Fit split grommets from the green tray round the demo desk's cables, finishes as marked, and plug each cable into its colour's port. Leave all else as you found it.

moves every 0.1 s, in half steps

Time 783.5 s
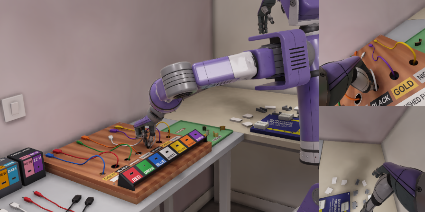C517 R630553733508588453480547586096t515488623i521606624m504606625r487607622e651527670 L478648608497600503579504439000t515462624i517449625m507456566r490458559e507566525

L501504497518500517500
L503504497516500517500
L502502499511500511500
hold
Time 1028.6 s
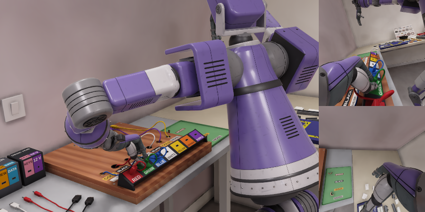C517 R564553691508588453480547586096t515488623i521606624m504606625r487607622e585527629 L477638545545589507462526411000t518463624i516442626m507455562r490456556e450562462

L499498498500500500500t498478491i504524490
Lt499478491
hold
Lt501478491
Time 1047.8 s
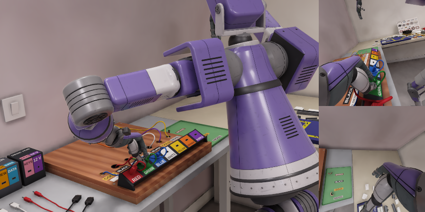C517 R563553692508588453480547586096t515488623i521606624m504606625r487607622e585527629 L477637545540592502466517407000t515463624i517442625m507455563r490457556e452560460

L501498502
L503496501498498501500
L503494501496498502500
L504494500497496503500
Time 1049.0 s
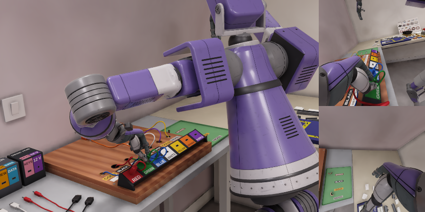C517 R563553692508588453480547586096t515488623i521606624m504606625r487607622e585527629 L479634544539592502467516407000t515463624i517442625m507455563r490457556e453558458

L499500498502502499500
L502500499
hold
L500500500
Lt506473488
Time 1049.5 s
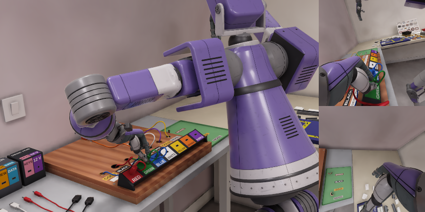C517 R563553692508588453480547586096t515488623i521606624m504606625r487607622e585527629 L479634544540592502466517407000t515463624i517442625m507455563r490457556e453558458

L500500500502496499500
L499502498504490498500
L498504496506484498500
L497506497505480496500
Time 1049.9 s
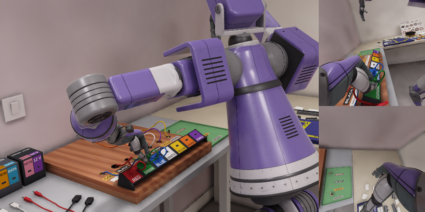C517 R563553692508588453480547586096t515488623i521606624m504606625r487607622e585527629 L479634544540591507473519406000t516463624i517442625m507455563r490457556e455558456

L497504499505482496500
L499502498504488498500
L500502500503494501500
hold
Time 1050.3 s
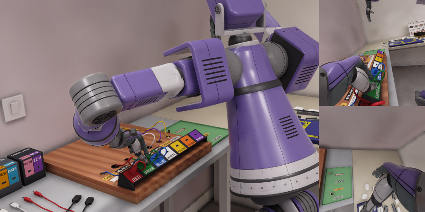C517 R563553692508588453480547586096t515488623i521606624m504606625r487607622e585527629 L478635544541590513482522404000t516463624i517442625m507455563r490457556e457557454

hold
hold
L499500498
L496500495
L492500492
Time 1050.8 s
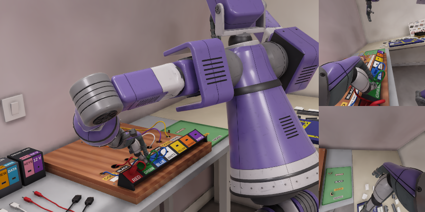C517 R563553692508588453480547586096t515488623i521606624m504606625r487607622e585527629 L478635543541590513482522404000t516463624i517442625m507455563r490457556e457557453

L491500489
L489500485
L490500487
L497500497
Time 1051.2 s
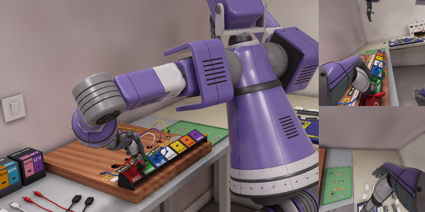C517 R563553692508588453480547586096t515488623i521606624m504606625r487607622e585527629 L476635540541590514482522404000t516463624i517442625m507455563r490457556e459557451

L507498506
L512498513
L512498514
L509498511
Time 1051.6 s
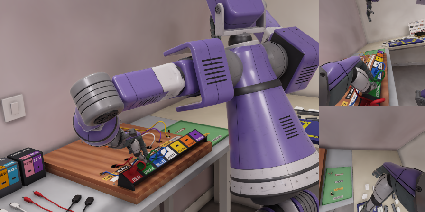C517 R563553692508588453480547586096t515488623i521606624m504606625r487607622e585527629 L478634543541590513482522404000t516463624i517442625m507455563r490457556e458557453

L507498506
hold
hold
hold
L501500502498504501500
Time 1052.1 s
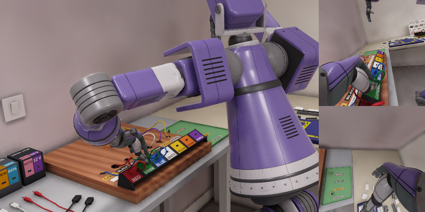C517 R563553692508588453480547586096t515488623i521606624m504606625r487607622e585527629 L479634543541590513482522404000t516463624i517442625m507455563r490457556e457557454

L499500503496510502500
L500500504493518505500
L502498506490526508500
L502498506487532510500
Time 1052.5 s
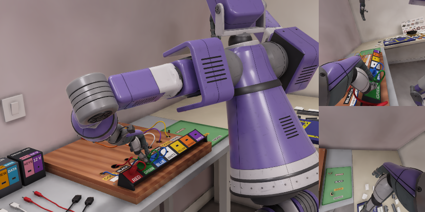C517 R563553692508588453480547586096t515488623i521606624m504606625r487607622e585527629 L479634544539592504469517406000t516463624i517442625m507455563r490457556e454558457

L502498506486536512500
L502498506486538512500
L503498507486538512500
L503500507486538512500
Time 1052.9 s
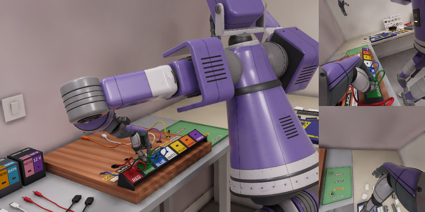C517 R563553692508588453480547586096t515488623i521606624m504606625r487607622e585527629 L479634544529595485444504417000t516463624i517442625m507455563r490457556e448561466

L503500507484536513500
L504500505484536513500
L506500504484536513500
L506500504483534511500
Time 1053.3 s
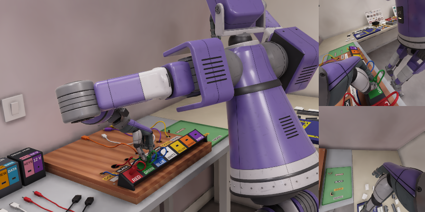C517 R563553692508588453480547586096t515488623i521606624m504606625r487607622e585527629 L479634545513594468424488436000t516463624i517442625m507455563r490457556e442565478

L504500505487528510500e480508556
L503500503490522508500
L503500501493514505500
hold
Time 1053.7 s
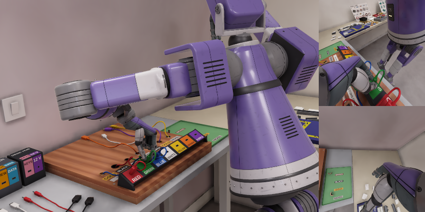C517 R563553692508588453480547586096t515488623i521606624m504606625r487607622e585527629 L480634545501591459415479451000t516463624i517442625m507455563r490457556e439566487

hold
hold
L500502500499500498500
L499504503498498494500
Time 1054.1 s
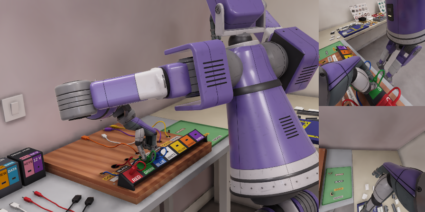C517 R563553692508588453480547586096t515488623i521606624m504606625r487607622e585527629 L480634545501591459415479452000t516463624i517442625m507455563r490457556e439567487

L497506503497498493500i505528486
L495508504
L494510502
L494510502502502499500
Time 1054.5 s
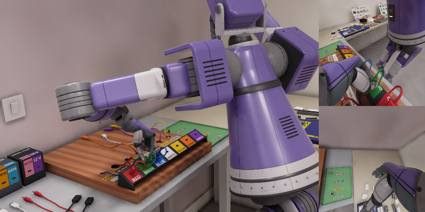C517 R563553692508588453480547586096t515488623i521606624m504606625r487607622e585527629 L479636546504591458415481451000t517463624i516442625m507455563r490457556e439567488

L494510500
L492510501504506498500
L492512501505508496500
L493512503505506496500
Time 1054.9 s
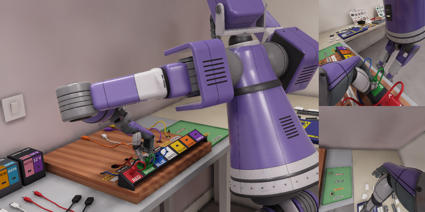C517 R563553692508588453480547586096t515488623i521606624m504606625r487607622e585527629 L478638546505592460412485455000t519463624i516442625m507455563r490457556e439568489

L493512503506504498500t502474488
L492514501506504498500
L492512501
L500500500500500500500
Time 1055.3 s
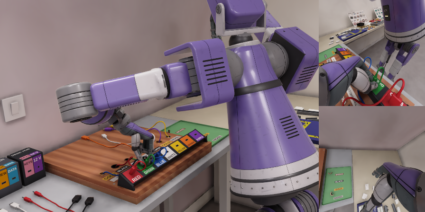C517 R564553691508588453480547586096t515488623i521606624m504606625r487607622e585527629 L477639547506592462411488456000t519463624i516442625m507455563r490457556e439568489

L499500498
hold
hold
Lt501474489
